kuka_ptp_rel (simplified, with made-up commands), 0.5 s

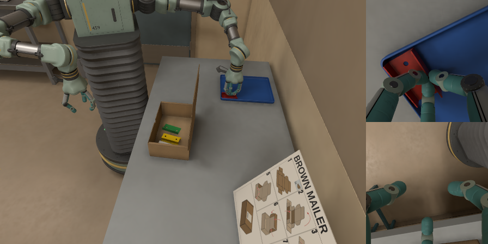R joints 96 35 -104 114 -118 93 115, 442 -139 141, 0 0 -100, -45 90 0, 64, tips 0 -40 147, 34 20 146, -34 20 147. L joints 55 80 -77 84 -114 80 144, 379 580 20, 0 -3 -100, -96 27 0, 0, tips 0 11 144, 4 -1 145, -5 -1 145. Torso joints 386. Base. Camera 1266 93 802, -68 17 -72, 24 97 0

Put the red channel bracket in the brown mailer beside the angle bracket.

R: PTP_REL {A1 0.00, A2 0.08, A3 0.00, A4 0.09, A5 -0.02, A6 -0.02, A7 0.03}
L: PTP_REL {A1 2.37, A2 2.31, A3 1.00, A4 2.69, A5 -1.20, A6 4.29, A7 -1.12}
L: GRIP(41.6)
